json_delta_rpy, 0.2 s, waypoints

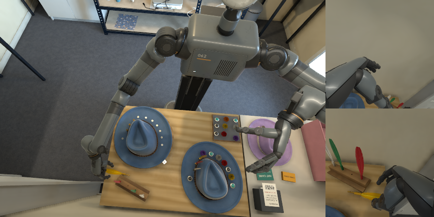R 613 -451 907, 2 48 -88, 97 -22 -9, 24, tips 17 18 124, 26 74 125, 6 44 75, -13 40 66. L 499 76 1443, 20 -83 -52, -96 -27 5, 96, tips 17 13 122, 29 -106 123, 6 -107 125, -18 -107 121. Base. Camera 631 -178 1963, -39 -2 -92, -15 99 4

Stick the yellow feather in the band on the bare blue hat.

{"right": {"position": {"x": 1.7, "y": 8.4, "z": -12.2}, "grip": 0.26, "thumb": {"thumb_x": -0.5, "thumb_y": -0.1, "thumb_z": -0.7}, "index": {"index_x": 0.0, "index_y": 0.5, "index_z": -0.2}, "middle": {"middle_x": 0.0, "middle_y": 0.4, "middle_z": -0.6}, "ring": {"ring_x": -0.2, "ring_y": 0.2, "ring_z": -0.3}}}
